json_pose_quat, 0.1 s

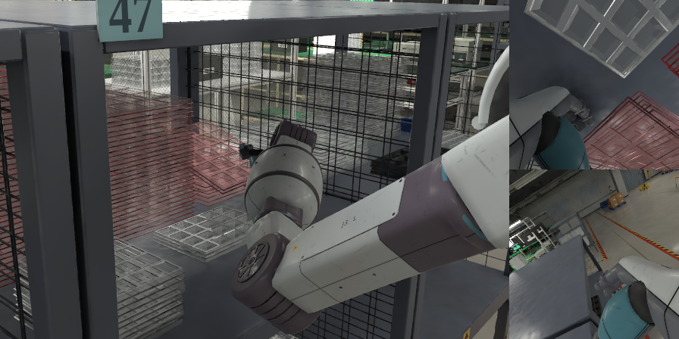R 440 -339 1434, 80 -30 -52, -40 -91 -9, 119, tips 21 -14 152, 30 130 154, 6 130 155. L 890 -243 926, 91 -40 -4, 12 18 98, 100, tips 21 2 153, 30 -118 155, 5 -118 154. Camera -20 819 1363, 61 -73 -30, -76 -65 2
{"right": {"position": [0.440, -0.339, 1.434], "rotation": [0.060, 0.849, -0.198, 0.485], "gripper": 0.119, "thumb": [0.021, -0.014, 0.152], "index": [0.030, 0.130, 0.154], "middle": [0.006, 0.130, 0.155]}, "left": {"position": [0.890, -0.243, 0.926], "rotation": [0.618, 0.558, 0.454, 0.316], "gripper": 0.100, "thumb": [0.021, 0.002, 0.153], "index": [0.030, -0.118, 0.155], "middle": [0.005, -0.118, 0.154]}}

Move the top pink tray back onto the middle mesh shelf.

{"right": {"position": [0.441, -0.339, 1.434]}, "left": {"position": [0.900, -0.244, 0.925], "rotation": [0.619, 0.558, 0.451, 0.319], "thumb": [0.021, 0.001, 0.153], "index": [0.030, -0.117, 0.155], "middle": [0.006, -0.119, 0.155]}}
